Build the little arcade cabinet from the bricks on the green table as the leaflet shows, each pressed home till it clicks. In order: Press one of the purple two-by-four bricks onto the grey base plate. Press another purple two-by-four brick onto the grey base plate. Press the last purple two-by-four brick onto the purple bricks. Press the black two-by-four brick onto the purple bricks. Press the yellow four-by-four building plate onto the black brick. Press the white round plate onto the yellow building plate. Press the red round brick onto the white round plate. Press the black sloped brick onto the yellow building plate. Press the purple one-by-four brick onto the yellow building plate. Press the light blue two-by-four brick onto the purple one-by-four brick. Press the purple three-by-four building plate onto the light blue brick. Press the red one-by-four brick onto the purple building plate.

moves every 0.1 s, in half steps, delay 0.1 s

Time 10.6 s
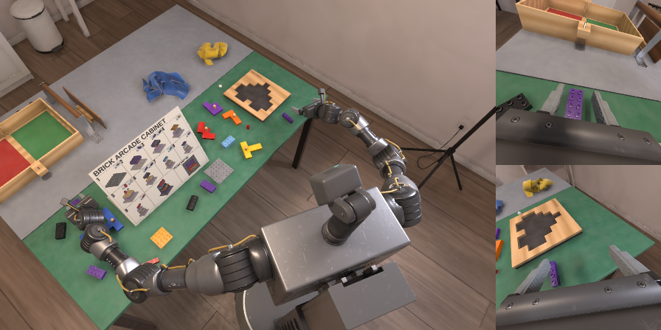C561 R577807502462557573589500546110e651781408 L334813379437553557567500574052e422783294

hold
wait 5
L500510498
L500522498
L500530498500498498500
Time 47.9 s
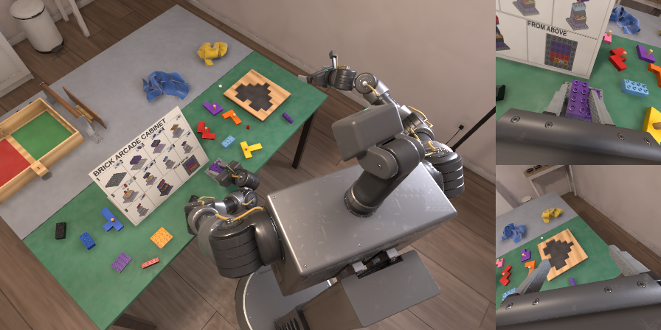C561 R577756502462557573589500546110e650730408 L474815417438556555566499575041e469752340

Le470472521
Le473474518
Le475476514
Le480478513
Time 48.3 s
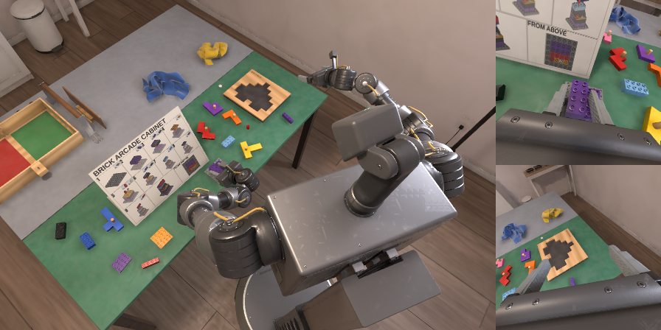C561 R577756502462557573589500546110e650730408 L474815417438556555566500575041e463746345

Le482480511
Le484482512
Le486484510
Le490484511
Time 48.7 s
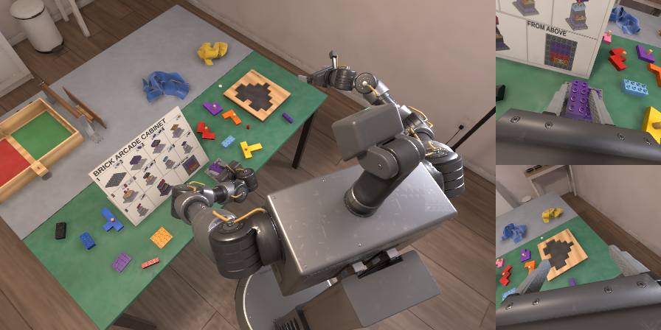C561 R577756502462557573589500546110e650730408 L474815417438556555566499575041e459742348

hold
L496490497e489488504
L493478495
L481464491500498500500
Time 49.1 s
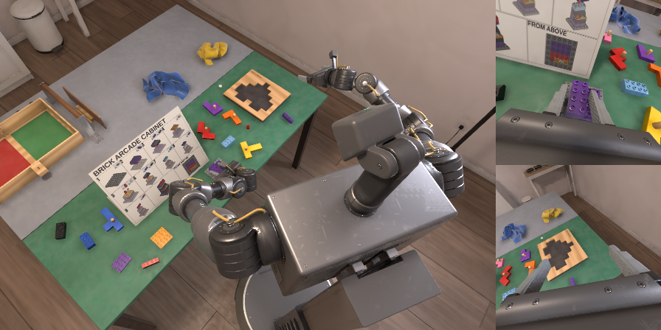C561 R577756502462557573589500546110e650730408 L474814417438556555566499575041e457739350

L468460483498496500500
L449454475498494500500
L434454467500492500500
L423456461500492500500
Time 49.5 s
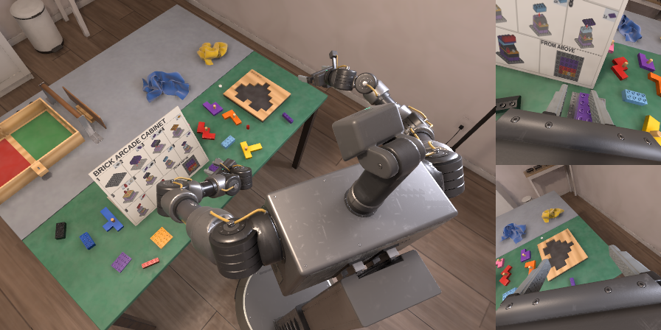C561 R577756502462557573589500546110e650730407 L467806414437557553564500577041e448734347

L414458455500490498500
L412460455500490500500
L408462453500490500500
L408464453500490500500
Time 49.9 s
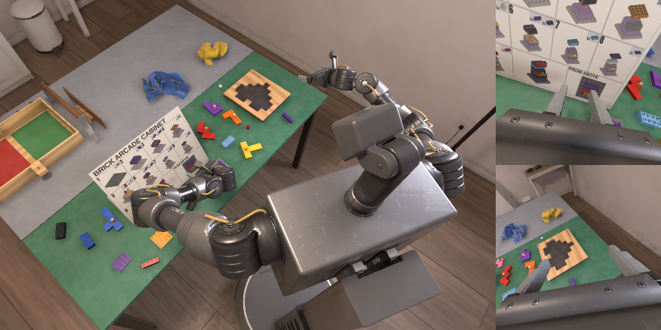C561 R577756502462557573589500547110e650730407 L450796405434557548559499581041e432728336

L408464453498490500500
L408464453498490500500
L409466451500490500500
L408464453500488500500
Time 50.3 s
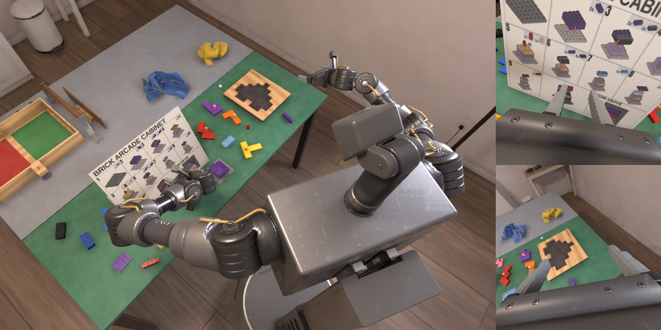C561 R577756502462557573589500547110e650730407 L430788395431558543553500585041e420722320

L410464453500488498500
L410466453500490498500
L410464453500490500500
L410462455500490500500
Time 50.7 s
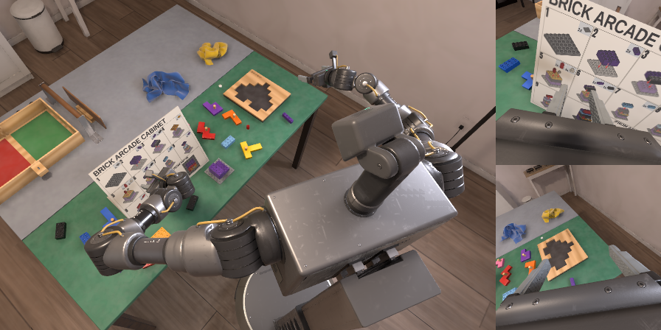C561 R577756502462557573589500547110e650730407 L410781385428559537546499589041e415720301

L410462455500488500500e518528416
L410464455500488500500
L408464454500486500500
L404460454500486500500
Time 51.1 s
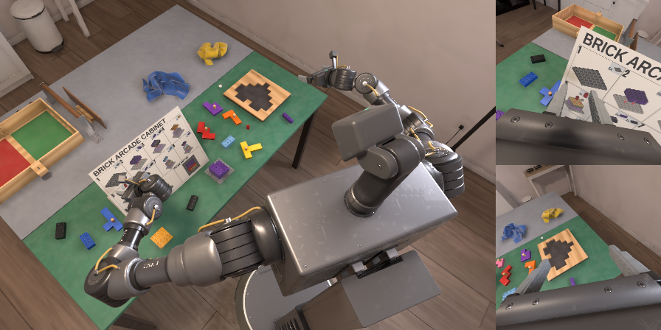C561 R577756502462557573589500546110e650730408 L391774375426560531538500592041e419726283

L407462452500484500500
L409466451502482500500
L409468451500480500500
L409470451500478498500
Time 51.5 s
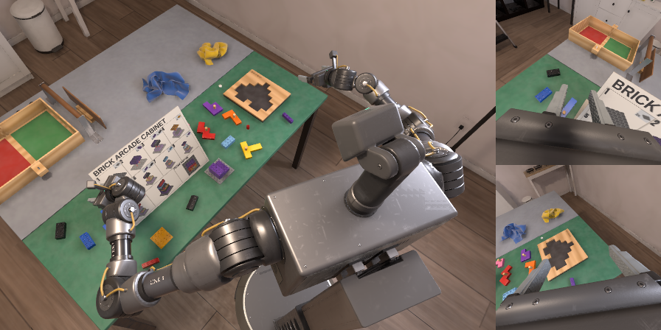C561 R577756502462557573589500546110e650730408 L373767366424561523529500596041e424732276

L410472453500474498500
L420480456498472498500
L426484459498470498500
L439492464500468498500
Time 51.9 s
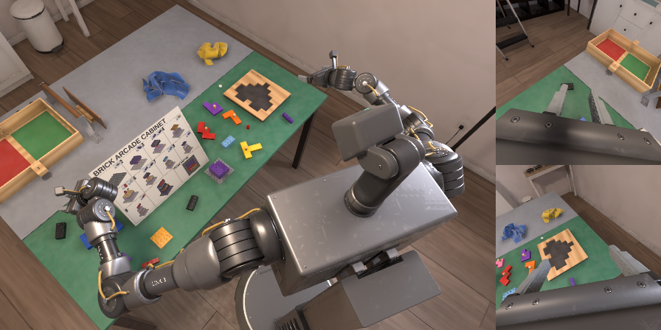C561 R577756502462557573589500546110e650730408 L354762355422562510513500599041e424733279

L450494470500468498500
L463498478500474498500
L474498484500482500500
L486500490500488500500
